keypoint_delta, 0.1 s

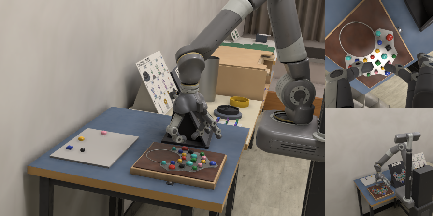R 135 586 1583, 8 100 6, 83 -10 55, 26, tips 0 -26 158, 30 108 170, 0 23 160, -30 108 169. Camera 1525, 2 29 96, 100 -8 0

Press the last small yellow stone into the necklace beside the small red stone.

R507462476479505485532495519t500484508i500515489m500517510r500514489
